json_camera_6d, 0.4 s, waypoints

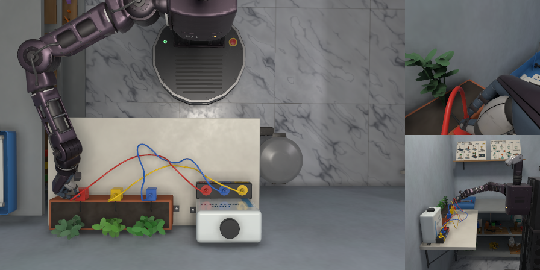R -416 198 1067, 31 60 74, -88 47 -1, 0, tips 13 32 104, 14 47 106, 5 37 58, -8 33 52, -17 33 47. Base. Camera 1207, 2 2 -100
{"arm": {"position": [-0.416, 0.198, 1.067], "rotation": [0.356, 0.644, -0.677, -0.881, 0.473, -0.014], "gripper": 0.000, "thumb": [0.013, 0.032, 0.104], "index": [0.014, 0.047, 0.106], "middle": [0.005, 0.037, 0.058], "ring": [-0.008, 0.033, 0.052], "little": [-0.017, 0.033, 0.047]}, "base": [0.000, 0.000, 0.000]}

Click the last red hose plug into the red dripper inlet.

{"arm": {"position": [-0.417, 0.198, 1.084], "rotation": [0.357, 0.647, -0.674, -0.881, 0.473, -0.013], "gripper": 0.000, "thumb": [0.013, 0.036, 0.104], "index": [0.014, 0.043, 0.105], "middle": [0.005, 0.037, 0.056], "ring": [-0.008, 0.034, 0.050], "little": [-0.017, 0.034, 0.046]}, "base": [0.000, 0.000, 0.000]}
